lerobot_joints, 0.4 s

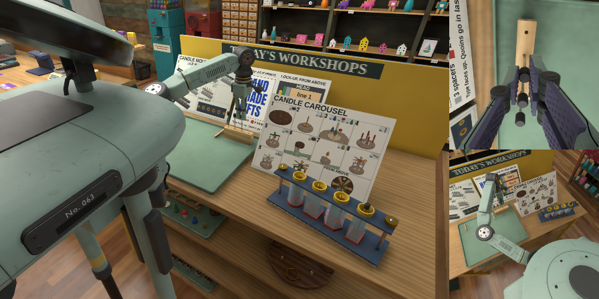R joints -37 106 78 74 77 105 50, 806 -13 141, 0 0 -100, -100 -1 0, 11. Torso joints 621. Base. Camera -120 -442 652, 72 40 -56, 48 -88 -2
{"j1.pos": -37.5, "j2.pos": 105.9, "j3.pos": 78.2, "j4.pos": 74.1, "j5.pos": 77.4, "j6.pos": 105.4, "j7.pos": 49.6, "grip.pos": 9, "t1.pos": 620.7, "forward.pos": 0.0, "left.pos": 0.0, "turn_left.pos": 0.0}

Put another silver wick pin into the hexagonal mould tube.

{"j1.pos": -37.0, "j2.pos": 107.0, "j3.pos": 77.6, "j4.pos": 72.7, "j5.pos": 76.8, "j6.pos": 106.5, "j7.pos": 50.1, "grip.pos": 0, "t1.pos": 620.7, "forward.pos": 0.0, "left.pos": 0.0, "turn_left.pos": 0.0}
